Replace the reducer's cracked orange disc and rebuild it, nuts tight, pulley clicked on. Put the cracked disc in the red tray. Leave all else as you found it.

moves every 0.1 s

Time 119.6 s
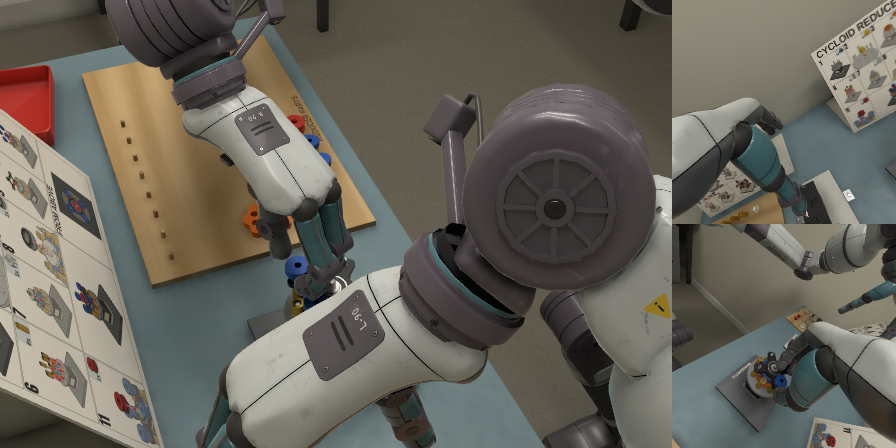C546 R491650383507599490563488424032t522532653i533584655m509585654e481617515 L497624314501600500593500538119t522514652i530370654m506370654e609624274

R499500498488501489500
R495501488493506493500m500506502
R495501479498510498500m499494499
R503501476500512500500t499503499m499490497
R513501480500512500500t499505499m499490497e499491500
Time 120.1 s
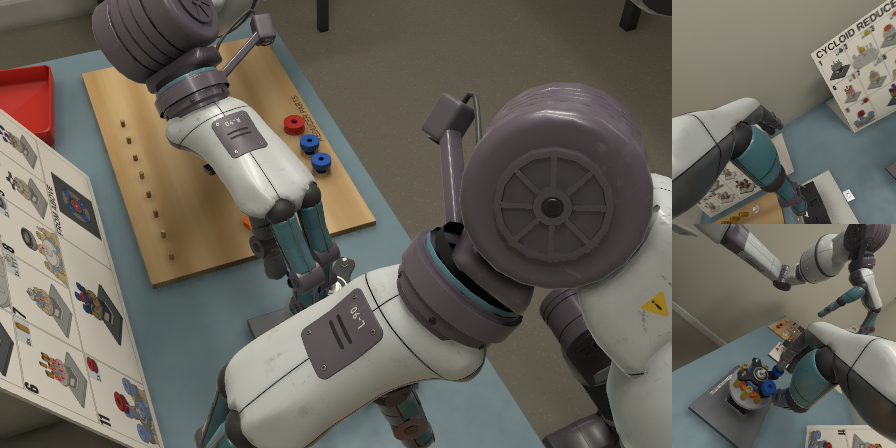C546 R490649377515596478554473420038t521529654i533584655m509591657e482622516 L497624314501600500593500538119t522514652i530370654m506370654e609624274

R520500491500512500500t501506499
R521500503500513500500
R516500514500513500500t503502500
R508501521500513500500t503499501
R495501522500513500500t502497501
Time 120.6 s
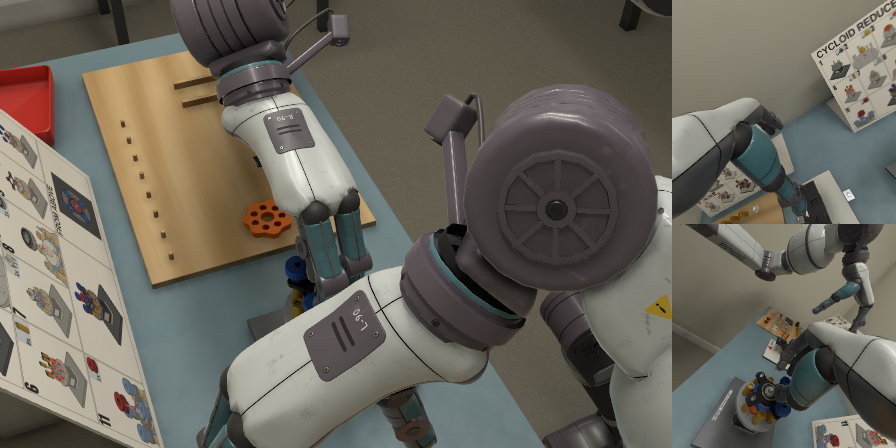C546 R498649378510596475534473410026t522537652i533584655m509583654e484617525 L497624314501600500593500538119t522514652i530370654m506370654e609624274

R485501518500512500500t500496501e509491525
R477501508500512500500t498494501
R475501498500512500500t495493501
R478502487500513501500t491494501
R485503478500513501500t488500499
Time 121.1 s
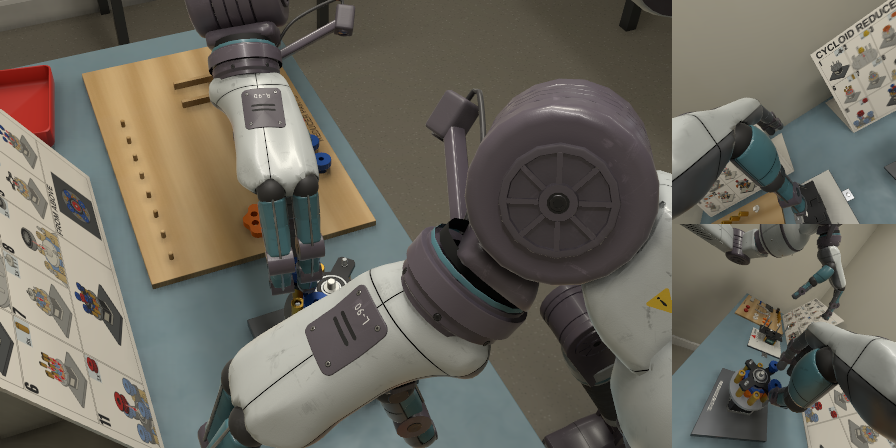C546 R489649380504596473513473405037t524526654i533584655m509583654e487613532 L497624315501600500593500538119t522514652i530370654m506370654e609624274

R499503476500512500500t493505499
R511500481500512501500t497506499e496485487
R520500492500512501500t501504500e499484495
R521498503500513501500t505503500e501491503
R517501514500513500500t508500500e504500512
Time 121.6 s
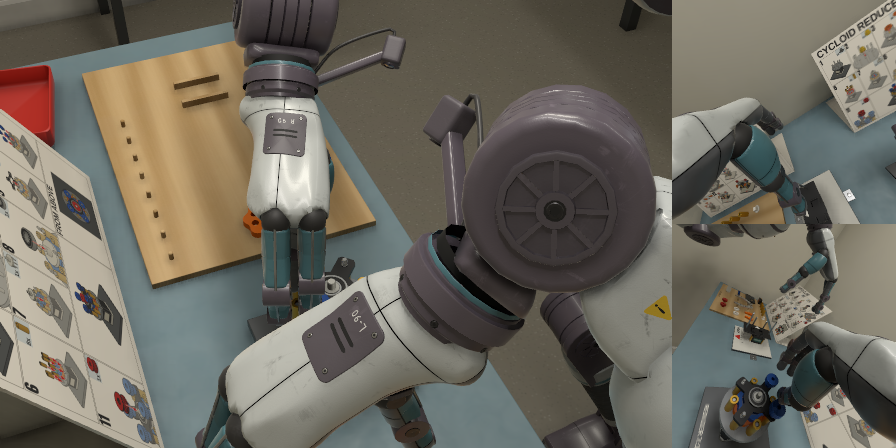C546 R492649373499596473495473404027t514536652i533584655m509583654e485607527 L497624314501600500593499538119t522514652i530370654m506370654e609624274

R507501520500513500500t507495501e507500519
R495501523500513500500t505493501
R485501520500512500500t500492502
R477502510500512500500t497492502
R474502499501513501500t494493501
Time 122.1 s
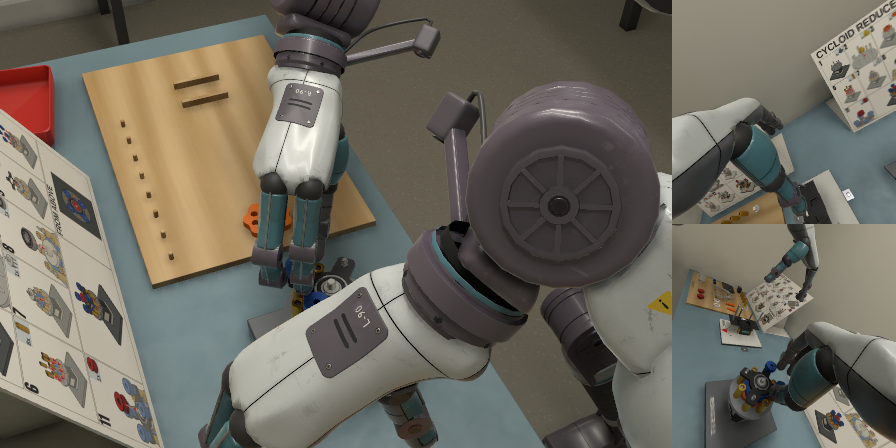C546 R491649382493596473472472408033t528530654i533584655m509583654e488608535 L497624315500600500593500538119t522514652i530370654m506370654e609624274

R478503487501513501500t492498500
R487502479500513501500t494504499e490499474
R500501477500512501500t497507499
R511499482500512501500t502508499
R520500492500513501500t506508500
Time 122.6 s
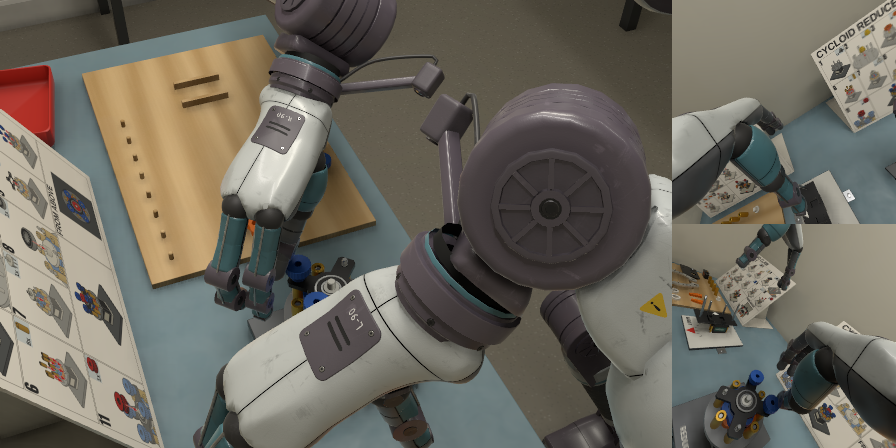C546 R485649374487596476453473416030t513533652i533584655m509583654e484608523 L496624314501600500593499538119t522514652i530370654m506370654e609624274

R523500502500514501500t509502501
R518501514500513500500t509496502
R508501522500513500500t506493502e501499506
R495500524500513500500t501493501e503496509
R485500519500513501500t498494501
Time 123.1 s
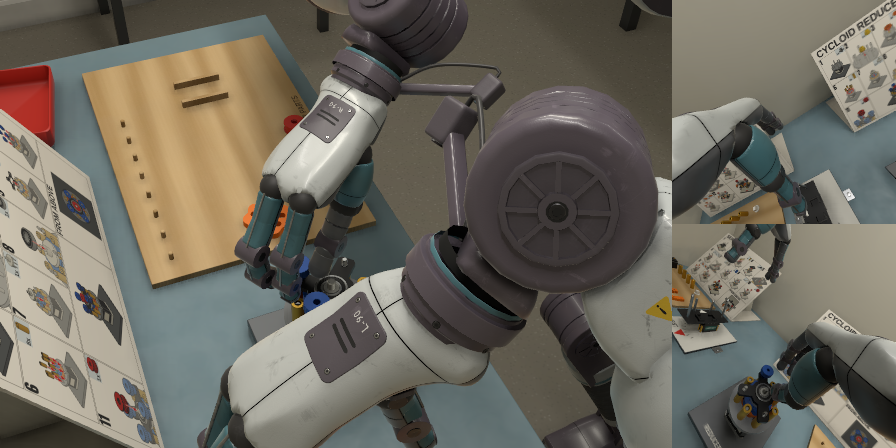C546 R492649381482596479435473429028t528535653i533584655m509583654e483609522 L497624314501600500593499538119t522514652i530370654m506370654e609624274

R477499509501512501500t495495500
R476501502501511500500t493501500
R482501500t494505499
R491501501t497507499
R498499501500501501500t499505499
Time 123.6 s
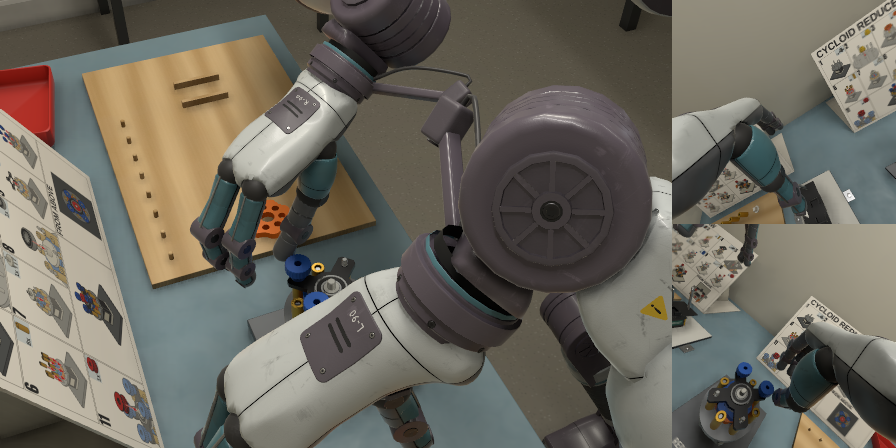C546 R483650384480596483426473438033t520530654i533584655m509583654e483609522 L496624314501600500593499538119t522514652i530370654m506370654e609624274

Rt501503499
Rt501501500
hold
hold
R501500498
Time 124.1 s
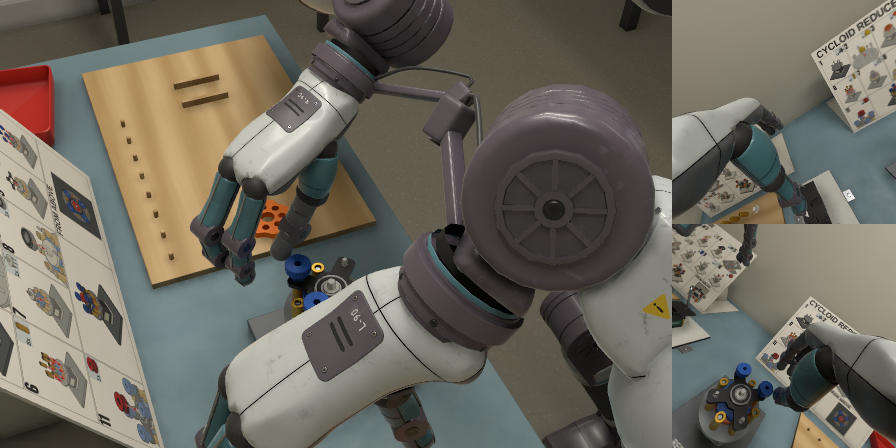C546 R483649384479596483426473439030t521533653i533584655m509583654e483609522 L497624314501600500593499538119t522514652i530370654m506370654e609624274

R501499495500501500500
R497499488500505500500e495496479
R495500482500510500500e492495467
R502500479500512500500t502501500e491497459
R512501482500512501500t505501500e492496459
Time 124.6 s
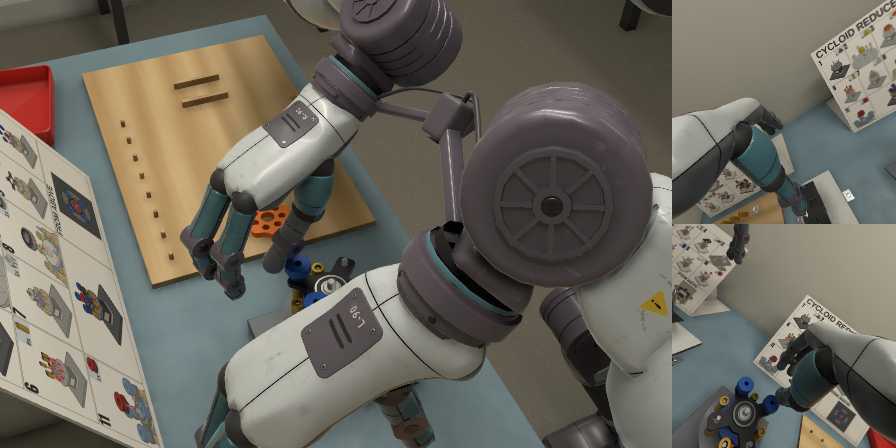C546 R482649378477596485419473448028t517535653i533584655m509583654e481607511 L496624314501600500593499538119t522514652i530370654m506370654e609624274

R521501492500512501500
R523501504501513501500t505495501
R518501516501513500500
R508500522501512500500t500494501
R496500524501512500500t498495501
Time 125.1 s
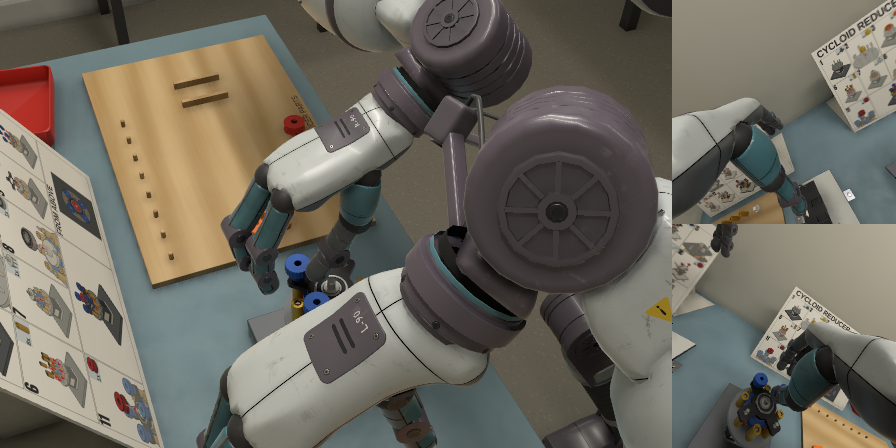C546 R490649380474596490411472465030t525533653i533584655m509583654e479607500 L497624314501600500593500538119t522514652i530370654m506370654e609624274

R486500520501512500500t496498500e501497505
R479501510501512500500t495501500e500497499
R477501499500512500500t495505499e499496490
R481501488500513500500t498507499e498487477
R489500481501513501500t501508499e499476464
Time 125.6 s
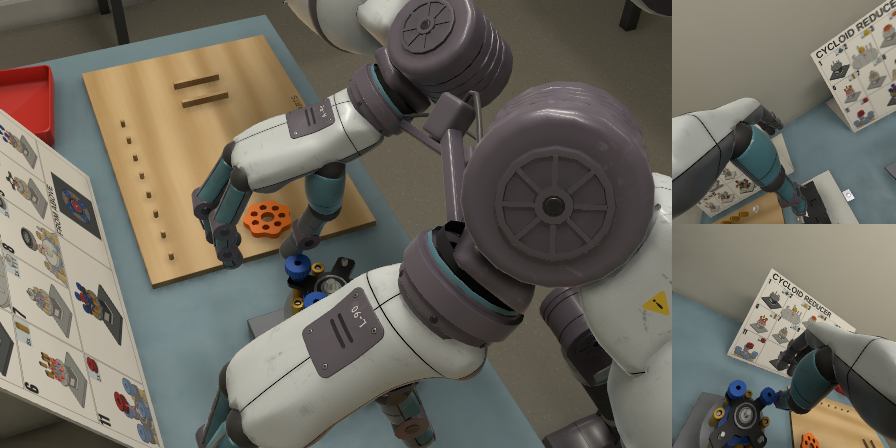C546 R482649385474596496405473487035t516528653i533584655m509583654e479605498 L497624315501600500593500538119t522514652i530370654m506370654e609624274

R502499478501512501500t506507499e500474458
R513499481500512501500t508503500e502476457
R521500491500512501500t507498501e504476462
R522500503500513500500t504494502e505474472
R518500515501512500500t501493502e506472485
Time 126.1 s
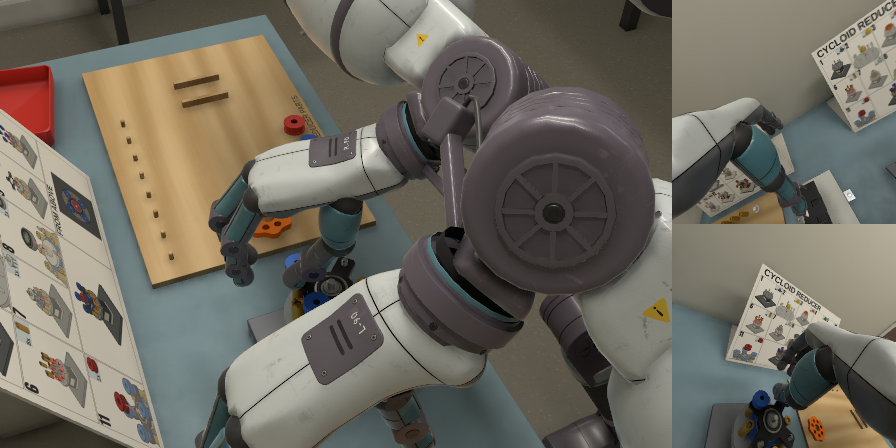C546 R487649380472596502404472508025t525538652i533584655m509583654e480592479 L497624314501600500593499538119t522514652i530370654m506370654e609624274

R511499520501511500500t498493501e506471495
R507496515t494494501e507471498
R504495507t492498500e506477499
R500491501t494500500e505481501
R497490498500500497500t498502500e506480503
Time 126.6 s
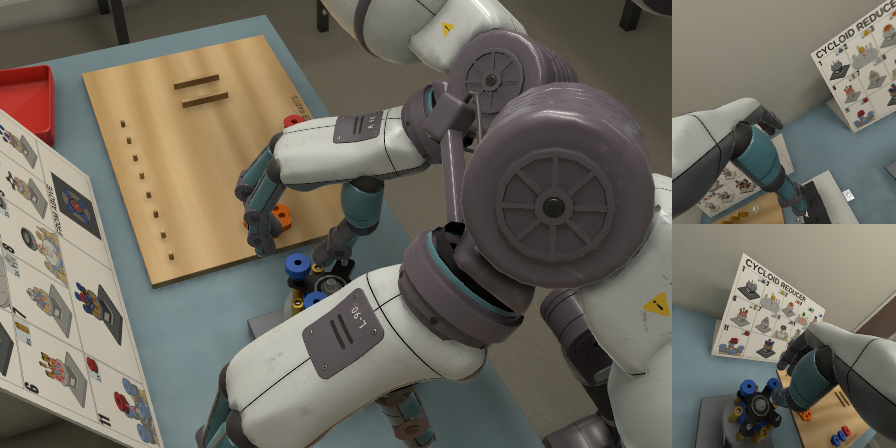C546 R491646386472596505406472517033t521530654i533584655m509583654e483579478 L497624314501600500593499538119t522514652i530370654m506370654e609624274

R498496495498500488500e507478509
R500502494497500481500e506480515
R499504496496500481500e504487517
R497504499497500485500e500498517
R498502500498500492500
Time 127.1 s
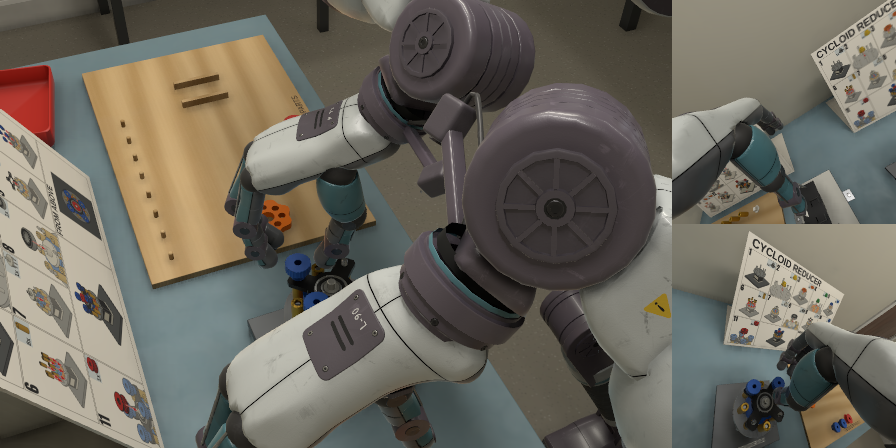C546 R491647383495600501402495518031t521532654i533584655m509583654e485571485 L497624314501600500593500538119t522514652i530370654m506370654e609624274

hold
hold
R500500500
hold
hold
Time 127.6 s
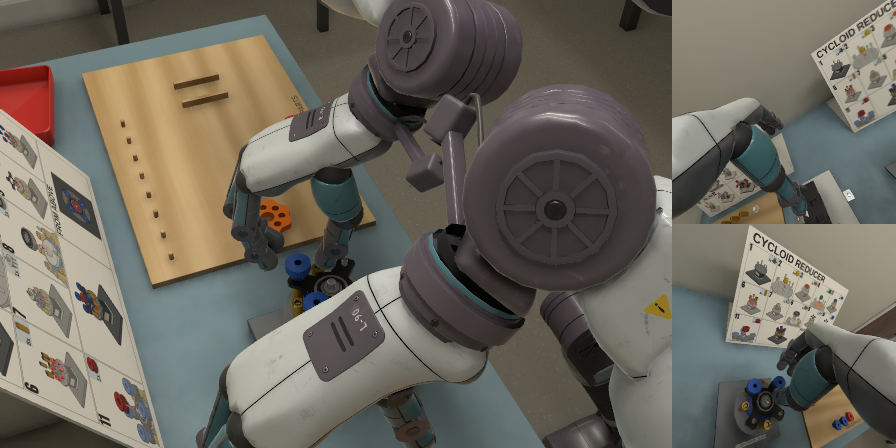C546 R491647383500600500402500518031t521532654i533584655m509583654e485572486 L497624314501600500593500538119t522514652i530370654m506370654e609624274

R500504500
R501508500
R501510500500500499500
R500508500
R499505500
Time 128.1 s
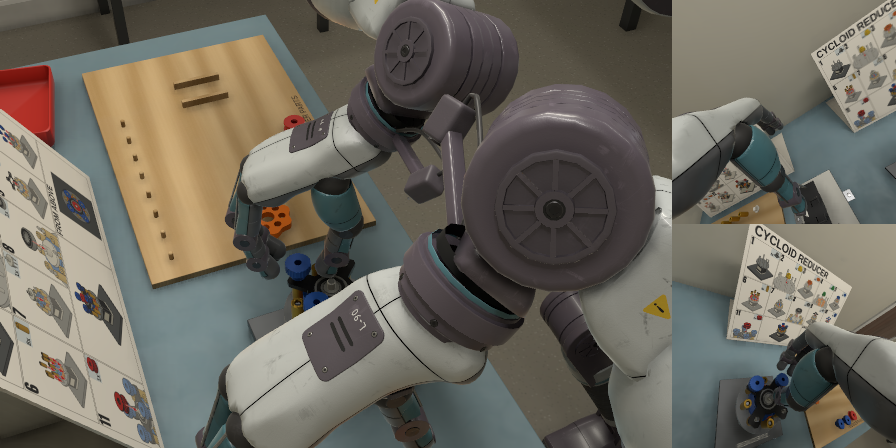C546 R491651383501600500402501518031t521532654i533584655m509583654e484574486 L497624314501600500593500538119t522514652i530370654m506370654e609624274

hold
Rt501501499
Rt501503499i500496499m500499500
Rt501506500i500493499m500495500
Rt500504500
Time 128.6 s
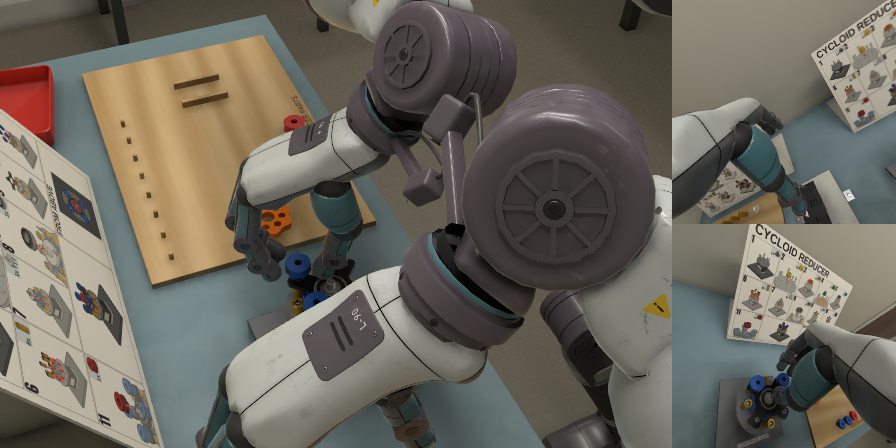C546 R491651383501600500402501518025t521535653i533580654m509582654e484575486 L497624314501600500593500538119t522514652i530370654m506370654e609624274

Rt500503500i500496500m500495500
Rt500498500i500496500m500495500
Rt500498500i500496500m500495500
R500500500i500496500m500495500
Rt500503500i500500499m500499500
Rt501508498i500498499m500498498
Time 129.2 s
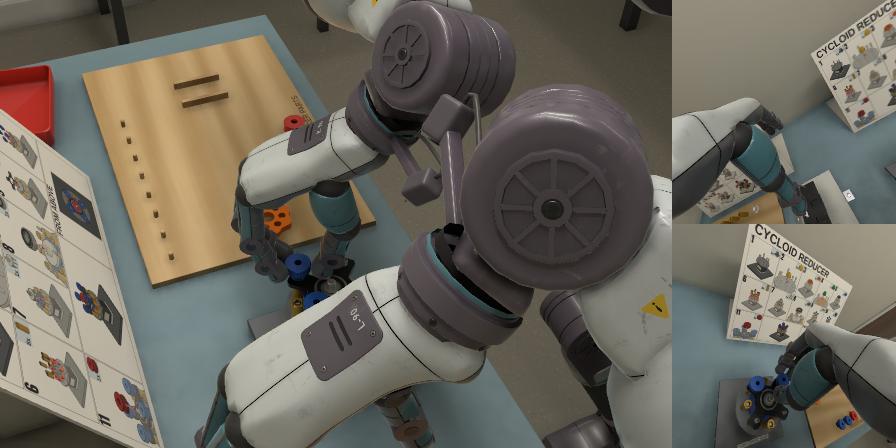C546 R491651383501600500402501518019t521535653i534574655m509575655e484575486 L497624314501600500593499538119t522514652i530370654m506370654e609624274

Rt501512497i499496498m500496497
Rt501511497
Ri499495499m500495498
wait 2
R500500500500480500500t500508499e500500522
R500500500500460500500t500506499i499497499m500497499
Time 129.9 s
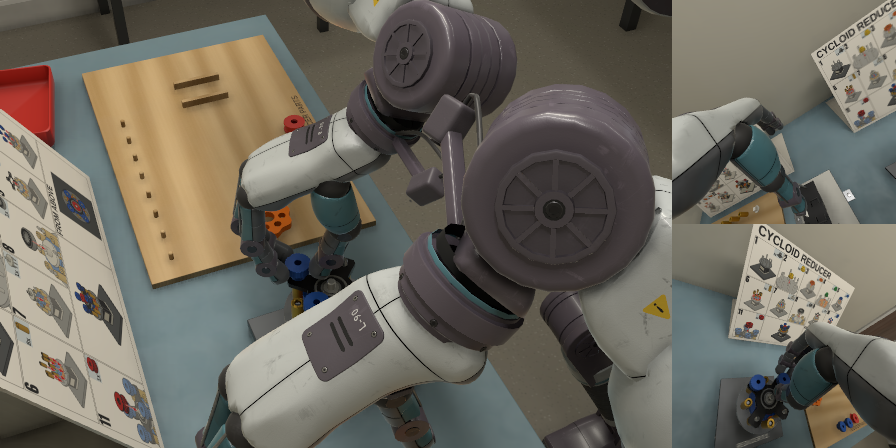C546 R491651383501600501400501508016t521538653i533574654m509575654e484575488 L497624314501600500593499538119t522514652i530370654m506370654e609624274

R501499501499451500500e501509556
R500500501499450499500t501508498i499497499m500496499
R500500501499450499500t501509497i499495498e504518555
R500500501498451499500t501510497m499495498e507513549
R500500501498456499500e507509538
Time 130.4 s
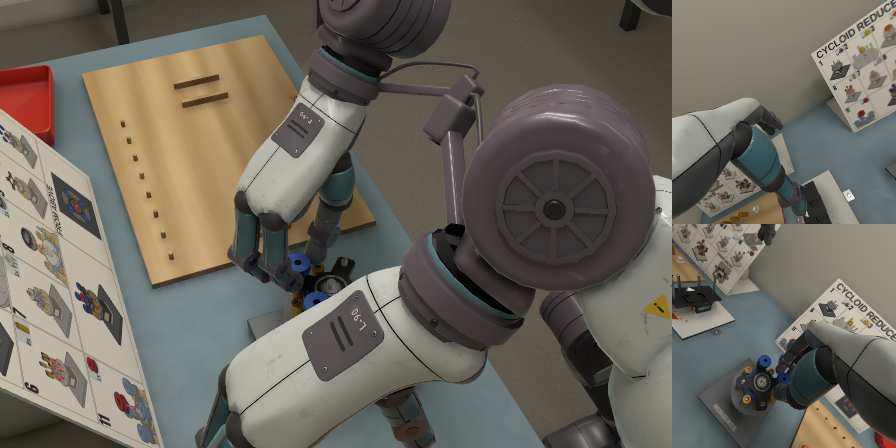C546 R492651383500600502425501434016t522538653i533574654m509575654e485580514 L497624314501600500593500538119t522514652i530370654m506370654e609624274

R500500501498460499500
R500500500499463498500t500509498m500495498e502513520
R499500500499464498500
R499500500499465499500
R499500500499465499500
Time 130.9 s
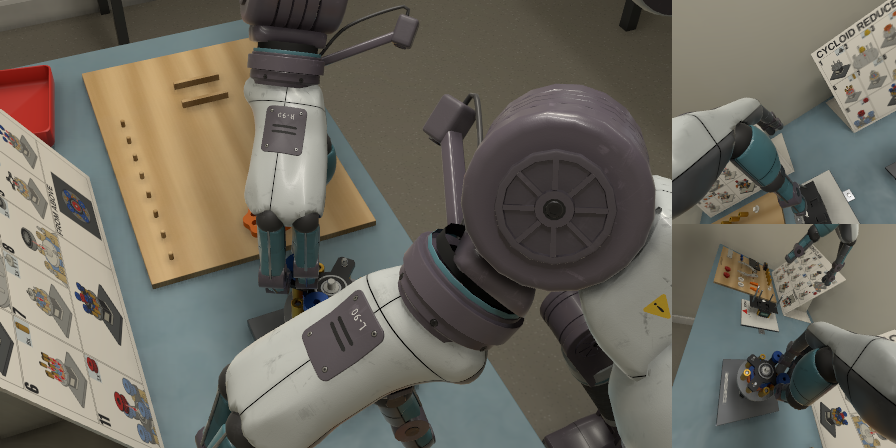C546 R491651384499600501491501400016t522538653i533575654m509575654e486587522 L497624314501600500593500538119t522514652i530370654m506370654e609624274

R499500500499465498500e493524494
R499500500500464498500
R499500500500462499500
R499500500500458499500e489525470
R499500499501455499500
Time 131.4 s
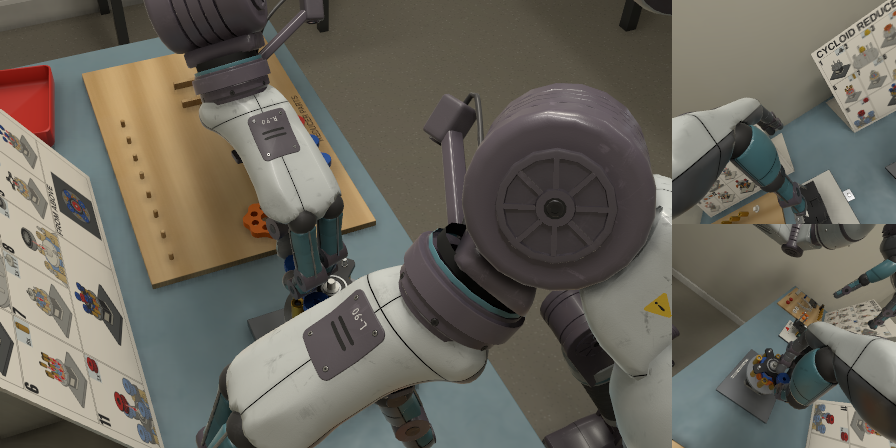C546 R491651384499600499555500417016t522539653i533575654m509575654e482600515 L497624314501600500593500538119t522514652i530370654m506370654e609624274

R499500499501452499500e490515455
R499500499501450499500t499509497
R500500499501449499500e494506445
R500501499502449500500e497496445
R499499498502450501500e499491445
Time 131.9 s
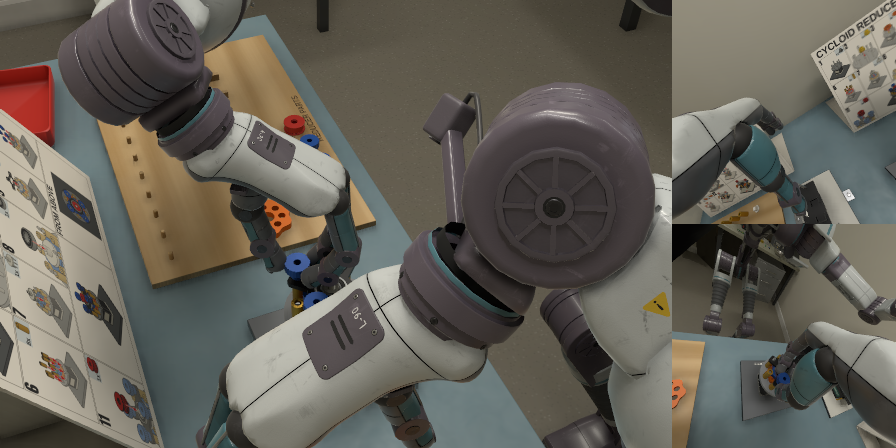C546 R491651384500600498598499481016t521539652i533574654m509575654e478605491 L497624314501600500593499538119t522514652i530370654m506370654e609624274

R500499498502450501500e501493447
R500500499502449501500e505476454
R500499499502449501500e510450457
R500498498502450501500e516433462
R500498499502457501500e518438468 Le499502500
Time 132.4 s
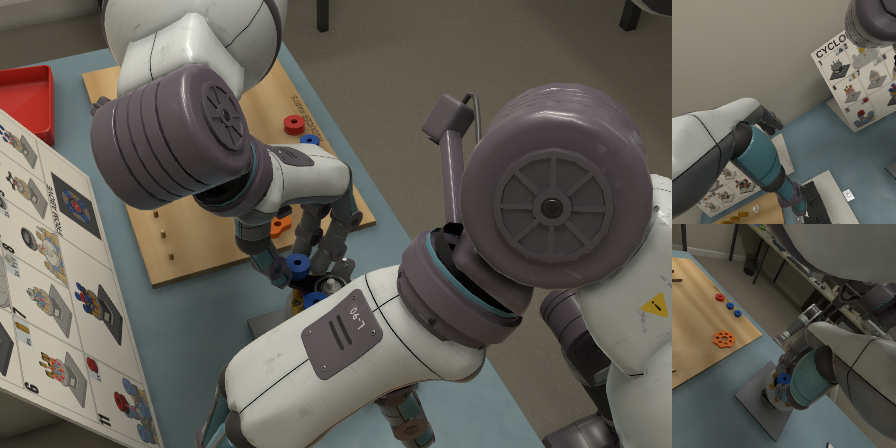C546 R491651383501600499570500572016t520539652i533574654m509576654e482588469 L497624314501600500593499538119t522514652i530370654m506370654e609624274

R500496499501475501500e513460483
R500497501e506484492
R498494500e502494499
R499492501t501505499i500497499m500495498e501497498
R501487500e502493501
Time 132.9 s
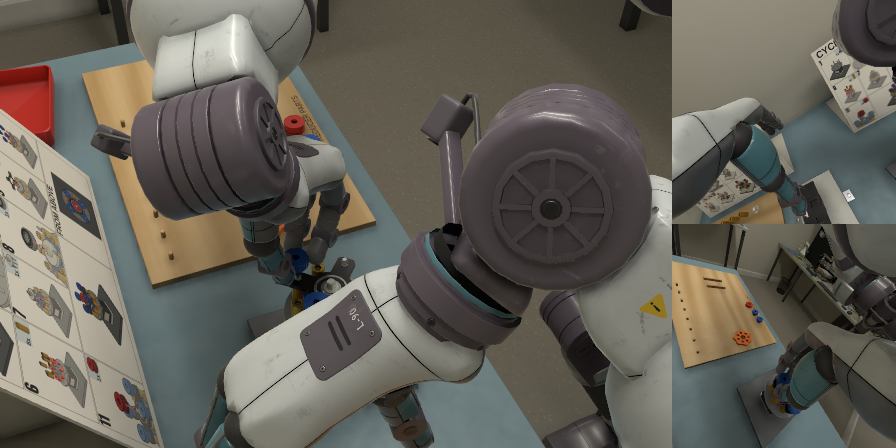C546 R491649383500600500552500585016t520539652i533574654m509576654e485577465 L496624314501600500593499538119t522514652i530370654m506370654e609624274

R501485500m500496498
hold
R500498500
hold
hold
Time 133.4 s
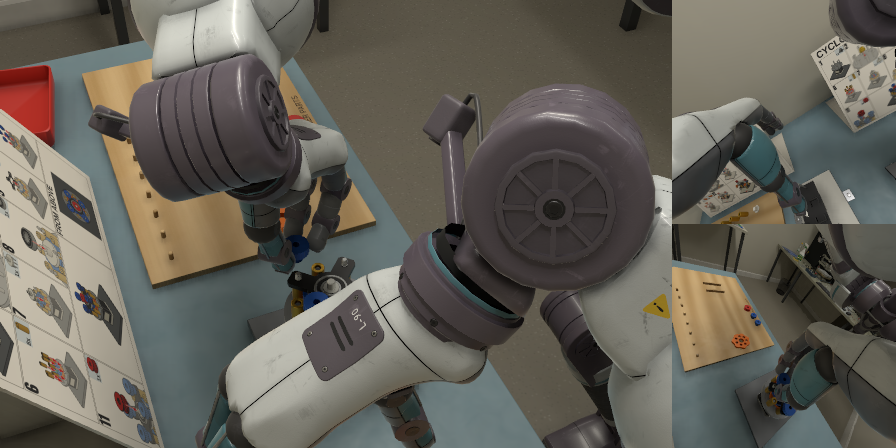C546 R491645383500600500552500585016t520538652i534574654m509575654e486575465 L497624314501600500593499538119t522514652i530370654m506370654e609624274

R502499511500508500500
R504499524500518500500e496497531
R505498542500530500500e495496555
R507498554500540499500t502508498i499497499e497496575
R508503562500545499500t502509498i499496499m500495498e501501591
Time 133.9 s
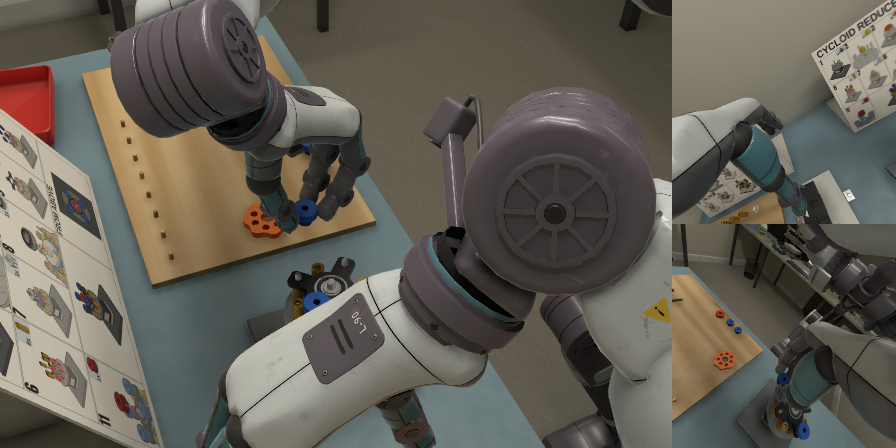C546 R493644398499600500581501559016t520538652i534574654m509575654e484574486 L497624314501600500593499538119t522514652i530370654m506370654e609624274

R509509563500546499500t502510498e508504596
R509521560500544499500e513512594
R509532557499542498500e519518592
R508540554499540498500i499495499e524524588
R508542551499537498500e528528581
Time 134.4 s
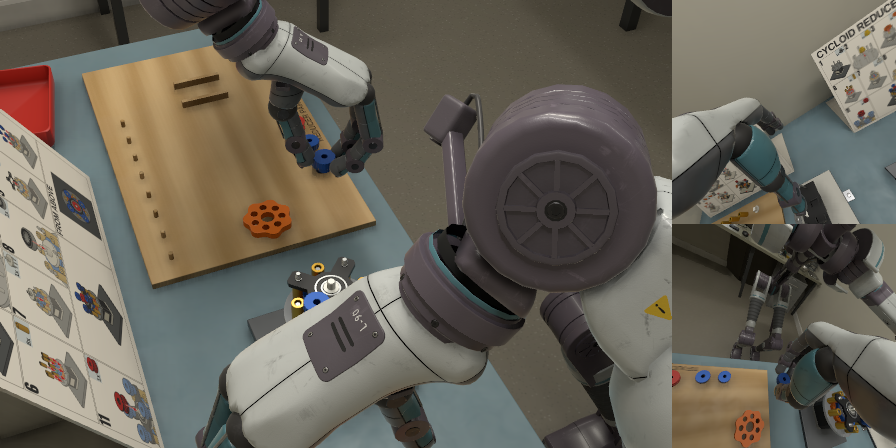C546 R497657428499600500599501485016t521539653i533574654m509575654e492580533 L497624314500600500593500538119t522514652i530370654m506370654e609624274

R507542539500528499500e523535563
R505540525500518499500e515534541
R502532511500509499500
R500520503
R500512500
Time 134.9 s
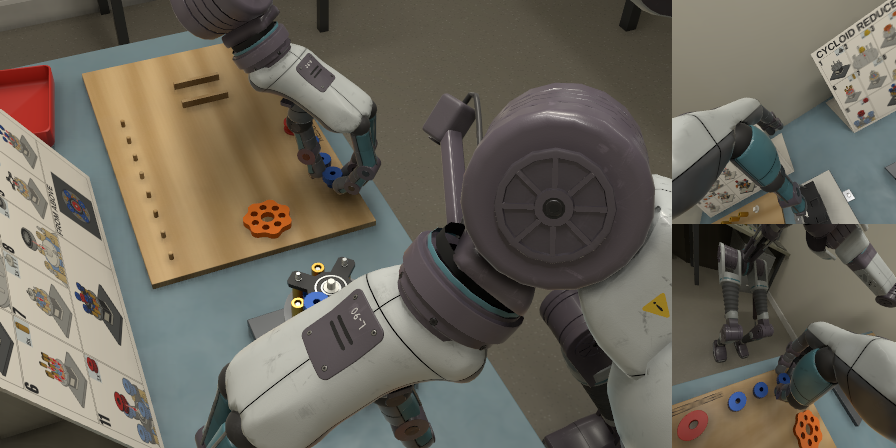C546 R499674440501600500590499457015t521539653i533573654m509575654e498593551 L497624314501600500593500538119t522514652i530370654m506370654e609624274

R501509501t501506499i500497499m500496499
Rt500502500i500499500m500499500
R500502500t500500499i500501500m500501500
Rt500500499
Rt500499500i500501500
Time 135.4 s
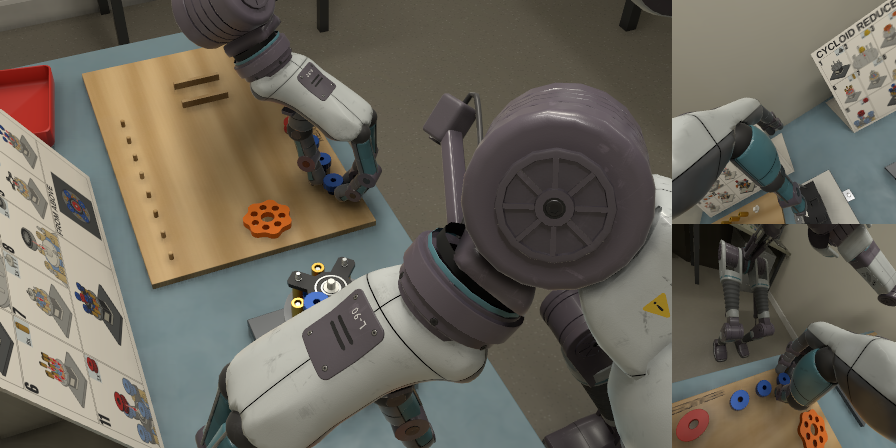C546 R499677440501600500590499457018t521537653i534575655m509576654e498594551 L497624314501600500593500538119t522514652i530370654m506370654e609624274

Ri500501500m500501500
Rt500497500i500503500m500503500
Rt501495500i500507500m500506500
Rt501496500
Rt501499500
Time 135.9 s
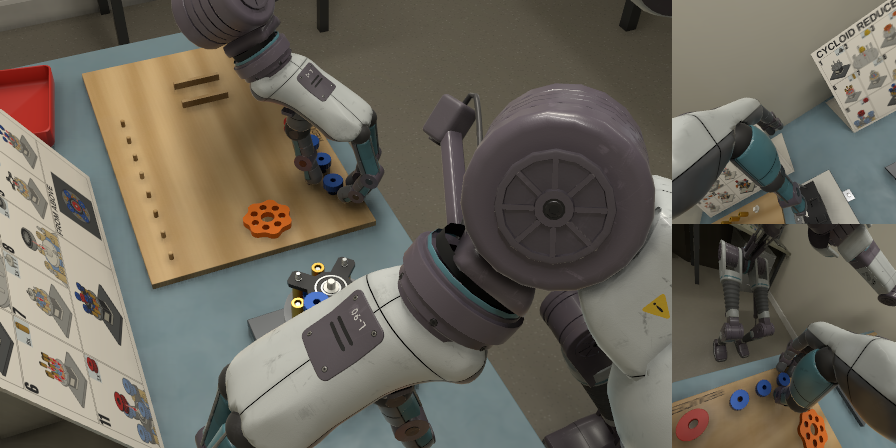C546 R499677440501600500590499457029t521532653i534581655m509582654e498594551 L497624314501600500593500538119t522514652i530370654m506370654e609624274

Ri500502500
hold
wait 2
R500492500
R500484499500501500500
R500472495500506500500e505488504
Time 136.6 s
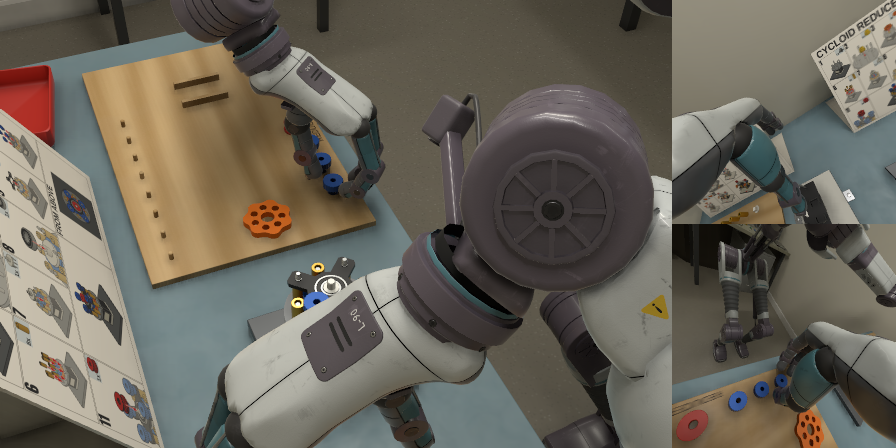C546 R499674440501600500590499456029t521533653i534583655m509583654e498593551 L497624314501600500593499538119t522514652i530370654m506370654e609624274

R499464488500513500500e506482503
R498459473500526501500t500502500i500499500m500499500e506489506
R498460461500538500500t500500501m500500501e505490504
R499463457500542500500t500502500m500499500
R498464457499542500500t500499500m500501500
